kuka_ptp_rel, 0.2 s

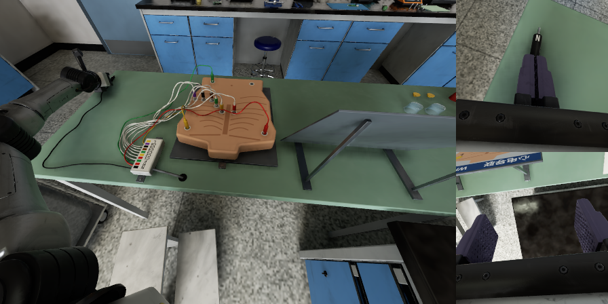R joints 127 41 -82 50 -80 108 -14, 584 -398 399, 37 21 -91, 50 -87 0, 94. L joints 99 84 -108 53 -105 25 24, 479 898 24, 65 57 -50, 66 -75 0, 1. Torso joints 90. Camera 219 39 428, 47 31 -83, 55 -84 0

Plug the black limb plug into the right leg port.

R: PTP_REL {A1 -0.02, A2 0.12, A3 0.02, A4 0.27, A5 0.06, A6 0.00, A7 0.16}
L: PTP_REL {A1 0.42, A2 1.78, A3 0.39, A4 2.87, A5 -3.36, A6 0.84, A7 2.61}
L: GRIP(26.1)
